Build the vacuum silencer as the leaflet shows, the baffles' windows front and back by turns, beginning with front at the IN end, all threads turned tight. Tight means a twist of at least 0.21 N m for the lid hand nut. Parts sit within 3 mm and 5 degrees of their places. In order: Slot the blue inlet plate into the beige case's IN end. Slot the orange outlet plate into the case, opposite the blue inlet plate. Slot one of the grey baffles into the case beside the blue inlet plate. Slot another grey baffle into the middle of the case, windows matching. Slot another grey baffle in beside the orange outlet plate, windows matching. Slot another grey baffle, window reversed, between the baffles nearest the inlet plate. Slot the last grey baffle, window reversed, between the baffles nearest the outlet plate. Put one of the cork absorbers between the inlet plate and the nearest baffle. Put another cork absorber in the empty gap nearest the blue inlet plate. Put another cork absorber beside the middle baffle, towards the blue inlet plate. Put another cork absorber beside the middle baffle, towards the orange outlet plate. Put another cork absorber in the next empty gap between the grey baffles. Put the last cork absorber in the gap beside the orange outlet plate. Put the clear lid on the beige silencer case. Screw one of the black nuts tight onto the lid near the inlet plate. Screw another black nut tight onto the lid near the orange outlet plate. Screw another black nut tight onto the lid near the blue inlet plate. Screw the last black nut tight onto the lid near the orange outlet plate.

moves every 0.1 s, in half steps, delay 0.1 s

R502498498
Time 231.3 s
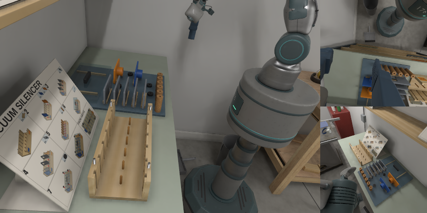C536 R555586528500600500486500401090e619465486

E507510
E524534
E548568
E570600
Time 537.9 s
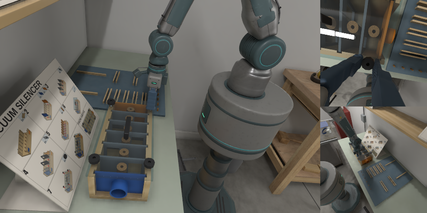C536 R510627426500600500510500600029e550476433

hold
R506502499500528500500
R510502499500558500500
R512502496500588500500
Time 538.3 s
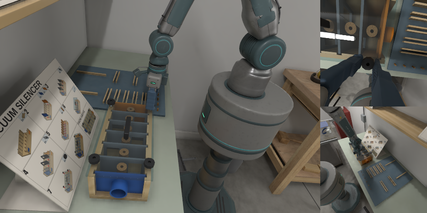C536 R511627426500600500522500597029e550476433

R513502494500608500500
R513500489500620500500
R510500490499622498500
R507500488497622500500
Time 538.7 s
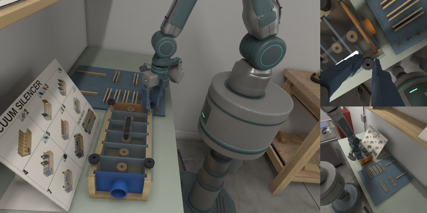C536 R513627425500600501584500555029e551476432

R503500486497624501500
R500500485498624499500
R496500488498622500500
R494500489498622502500
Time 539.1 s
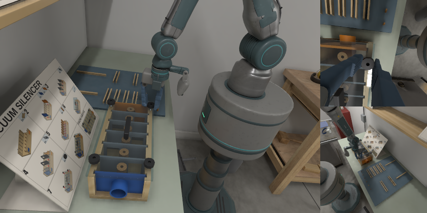C536 R513627422501600501596500470029e551476430

R492500490498622501500
R488500494497624502500
R487500496497624503500
R487500499499622502500
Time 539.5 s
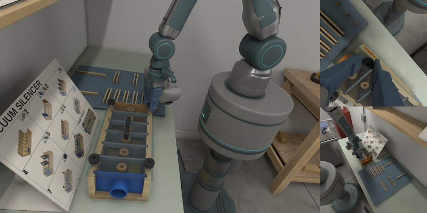C536 R511627420501600500539500408029e550477429

R486500504499622502500
R487500507500622502500
R489500510500624502500
R490500514499624503500
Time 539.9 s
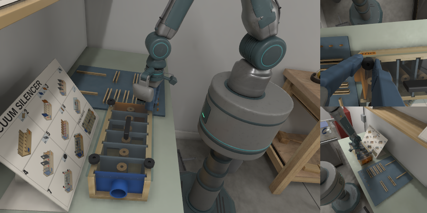C536 R508627420501600500454500411029e549477429

R494500516499622503500
R497500517501622501500
R500500519502622501500
R504500518502622501500
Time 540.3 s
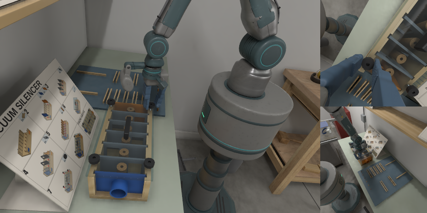C536 R506627422500600499402500478029e548478431

R506500517500622500500
R510500517500624500500
R513500515500620500500
R513498511502600499500
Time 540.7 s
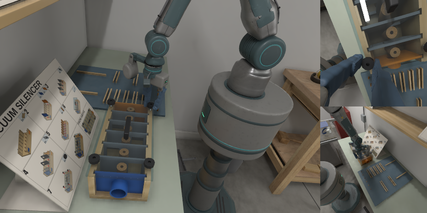C536 R507627425500600499421500561029e548477432

R512498507501576499510
R509498504500542500509
R505498503500516500500
hold
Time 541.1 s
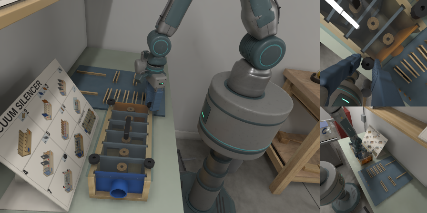C536 R508627426499600500456500590038e549477433

R502498501501498498500
R497498501500484500500
R494498504500466500500
R491498500500430500500
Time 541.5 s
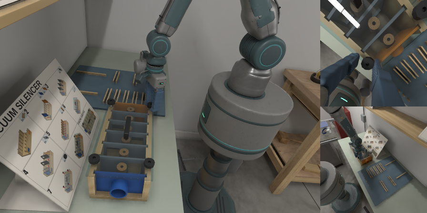C536 R508627426500600500450500587038e549477433

R491498492500398500500
R492498485500380500500
R495498484501376502500
R499498483501376502500
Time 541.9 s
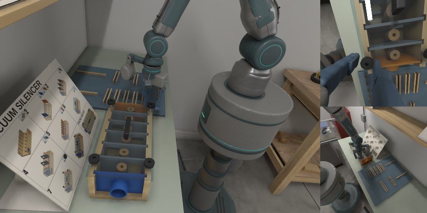C536 R506627424500600500405500532038e548478432

R503500483500378500500
R506500484500378500500
R510500484500378500500
R515498487500378500500
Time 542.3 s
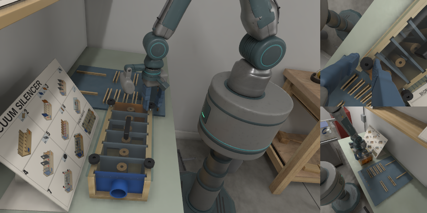C536 R506628421500600501415500447038e548478430

R518498491500378500500
R519498495499378498500
R521498499499378498500
R521498501500378500500
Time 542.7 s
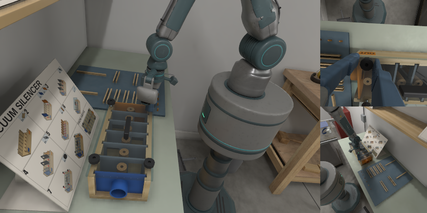C536 R509628419500600500487500401038e549478429

R520500506500376500500
R518500510500376500500
R516500514500378500500
R512498517500378500500
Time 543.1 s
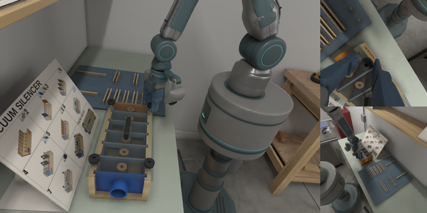C536 R513628420500600500569500428038e550477429

R510496518502378499500
R507496519502378499500
R503498520502378499500
R497498520500376500500
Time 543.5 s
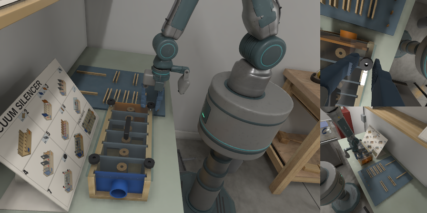C536 R514628423501600500600499507038e551476431

R492498519500376500500
R491498516502378501500
R489498512502382501500
R490498504500402500500
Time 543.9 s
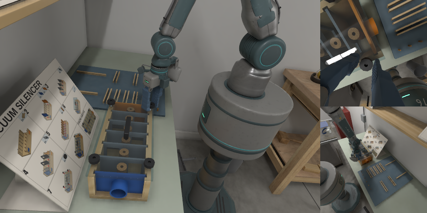C536 R512628427500600500558500581038e550476433

R490498499500428500485
R495498498501460502500
hold
hold
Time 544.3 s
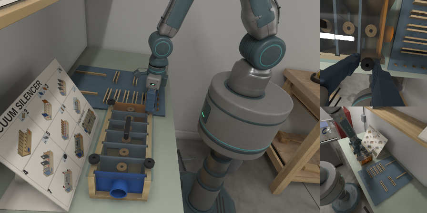C536 R511628427500600500517500599030e549477433

hold
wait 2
R502498500500500500490
hold
hold
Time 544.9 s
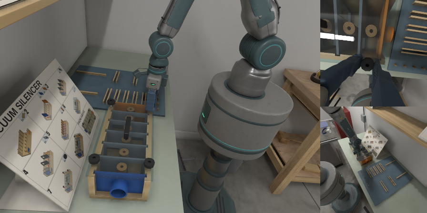C536 R510628427500600501517499598030e549477433

hold
hold
R506498499498526500500
R510498498498556500500
R513498495500588500500
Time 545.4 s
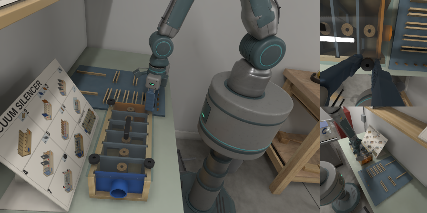C536 R511628426500600500529500596029e549477433

R512498493500608500500
R513496490499618498500
R511496488499620499500
R507496487497620500500
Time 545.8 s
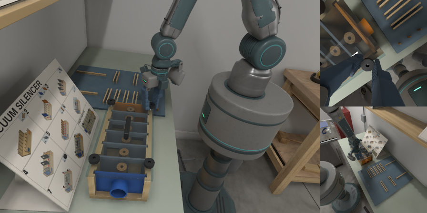C536 R513628425500600501588500548029e550476432

R504496486497620501500
R501496486498620500500
R498496488498620500500
R495496489498620500500
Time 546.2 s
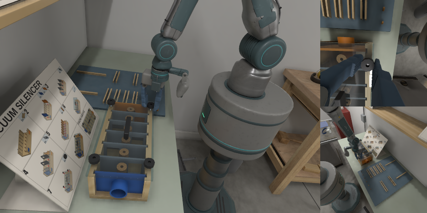C536 R513628422501600501594500465029e550477430

R491496491498620501500
R489496493497620502500
R488496496497620503500
R487496500499620502500
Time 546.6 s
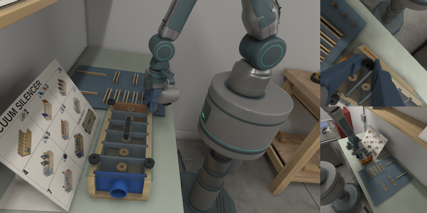C536 R511628420501600500534500406029e549477429

R487496503500620502500
R488496508500620502500
R490496510500620502500
R492496512501620502500
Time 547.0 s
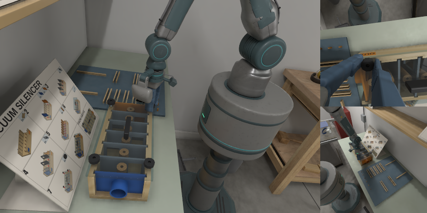C536 R508628420501600500451500413029e548478429

R493496515500618503500
R496496516500620503500
R499496518500620500500
R503496518500620500500
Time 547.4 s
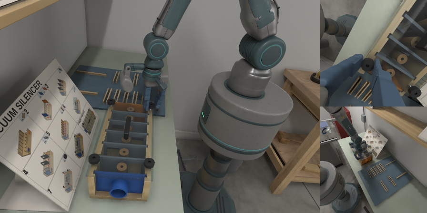C536 R506629422500600500402500481029e547478430

R506496519502620500500
R510496517502620500500
R512496515500616500500
R512496511500598500500
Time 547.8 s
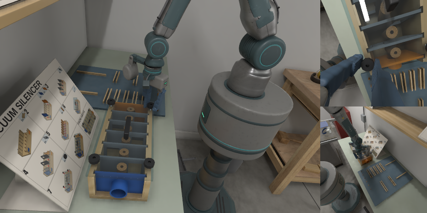C536 R507629425500600500422500562029e547478432

R513496507500574500510
R509496504501540498509
R505496503501514498500
hold
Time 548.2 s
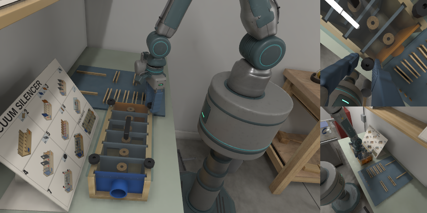C536 R508628426500600500457500590038e548477433

R502496501500496500500
R499498502500484500500
R496498504500466500500
R491498500500430500500
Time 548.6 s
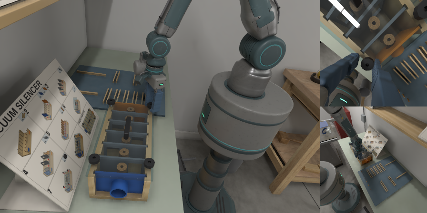C536 R508628426500600500450500587038e548477433

R491496492500398500500
R493498486500382500500
R495498484500378500500
R499498483500376500500
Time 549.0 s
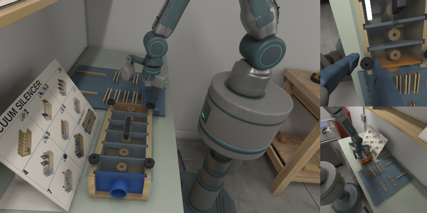C536 R506628424500600500405500532038e547478432

R505498483500376500500
R508498484500378500500
R512498484500378502500
R513496487497378501500
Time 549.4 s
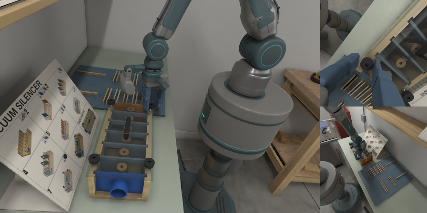C536 R506628421500600501415501447038e547478430

R518496491498378499500
R519498495500378500500
R521498497500378500500
R521498501500378500500
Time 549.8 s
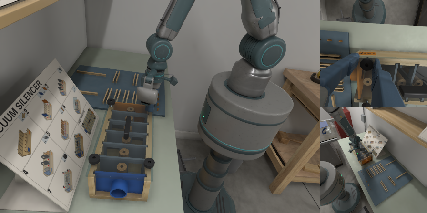C536 R510628419500600500487500401038e549478429

R518498506500376500500
R518498512500376500500
R517498515501378498500
R515498517503378500500
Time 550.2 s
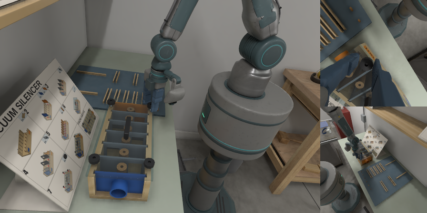C536 R513628420500600500569500427038e550477429

R510498518501378502500
R506496520500378500500
R501496520500378500500
R497498518502376500500
